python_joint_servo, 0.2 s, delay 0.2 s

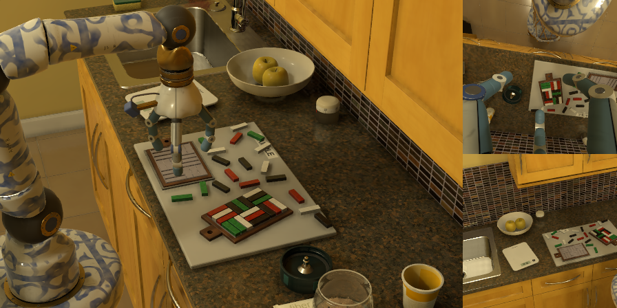R joints -22 -16 -31 106 -9 88 -66, 331 -94 274, 0 -1 -100, 53 85 -1, 89, tips 0 -58 147, 43 25 147, -43 25 147. Torso joints 525. Base. Camera -198 -1196 1056, 42 73 -54, 86 -50 -1
arm.servo_j([-0.383, -0.272, -0.549, 1.850, -0.152, 1.528, -1.155])
arm.gripper.move(0.089)
arm.move_thumb(0.000, -0.058, 0.147)
arm.move_index(0.043, 0.025, 0.147)
arm.move_middle(-0.043, 0.025, 0.147)
torso.move(0.525)
base.move(0.000, 0.000, 0.000)

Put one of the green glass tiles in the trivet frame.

arm.servo_j([-0.347, -0.258, -0.450, 1.855, -0.118, 1.522, -0.802])
arm.gripper.move(0.056)
arm.move_thumb(0.000, -0.043, 0.145)
arm.move_index(0.026, 0.015, 0.132)
arm.move_middle(-0.026, 0.015, 0.132)
